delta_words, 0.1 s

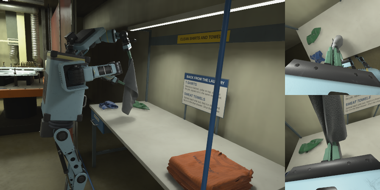R -168 271 1832, 83 42 38, 41 1 -91, 3. L -112 24 1842, 32 93 19, -16 25 -96, 3. Base. Camera 1404, 1 20 98, 100 -6 0

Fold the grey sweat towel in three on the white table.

R up 2 near 10 tipnear 1 ccw 4 tipleft 1 close 3 L left 1 down 1 near 1 cw 1 close 1 B500500500
